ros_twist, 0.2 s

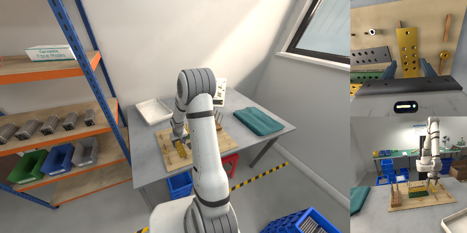R 504 -11 871, 1 -9 -100, -13 99 -9, 66. Base. Camera 7 131 1559, 75 -17 -64, -22 -98 0

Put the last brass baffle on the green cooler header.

twist: {linear: {x: 0.000, y: 0.000, z: -0.018}, angular: {x: 0.00, y: 0.00, z: 0.00}}
gripper: {position: 0.066}
cmd_vel: {linear: {x: 0.000, y: 0.000}, angular: {z: 0.00}}
